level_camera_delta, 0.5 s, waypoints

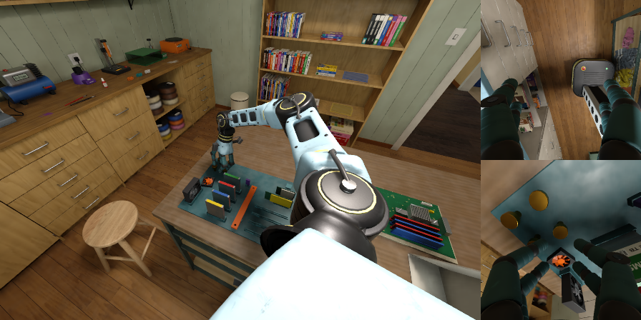R -85 581 567, -18 97 -13, 58 0 -81, 34, tips 19 -25 131, 19 25 131, -19 25 131, -19 -25 131. L -408 430 -233, 0 100 0, 58 0 82, 112, tips 19 66 131, 19 -66 131, -19 -66 131, -19 66 131. Base. Head -55 44. Camera 661, 0 70 72, 100 0 0

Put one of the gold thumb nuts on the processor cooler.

R501532501500501500501t500500500i500500500m500500500r500500500 L500500500 B500500500
